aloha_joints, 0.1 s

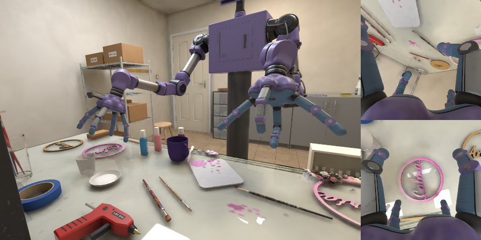R joints 34 8 69 158 91 -68, 787 -351 89, 44 -6 -89, -72 -62 -32, 195, tips 0 -110 178, 110 0 179, 0 110 179, -110 0 179. L joints 15 10 104 37 -101 28, 682 324 153, 57 5 -82, -82 11 -56, 103, tips 0 69 179, 146 0 158, 0 -54 179, -145 0 158. Camera 1189 422 301, -77 -60 -21, -61 79 -4
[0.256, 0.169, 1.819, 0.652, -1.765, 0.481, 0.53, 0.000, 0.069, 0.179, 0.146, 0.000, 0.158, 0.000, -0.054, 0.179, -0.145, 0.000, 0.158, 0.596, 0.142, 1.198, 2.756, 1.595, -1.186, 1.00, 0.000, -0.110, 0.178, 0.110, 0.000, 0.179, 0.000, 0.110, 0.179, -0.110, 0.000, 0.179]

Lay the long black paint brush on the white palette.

[0.256, 0.168, 1.819, 0.649, -1.766, 0.481, 0.42, 0.000, 0.057, 0.179, 0.146, 0.000, 0.157, 0.000, -0.042, 0.174, -0.145, 0.000, 0.158, 0.526, 0.155, 1.384, 2.745, 1.627, -1.181, 1.00, 0.000, -0.110, 0.178, 0.110, 0.000, 0.179, 0.000, 0.110, 0.179, -0.110, 0.000, 0.179]
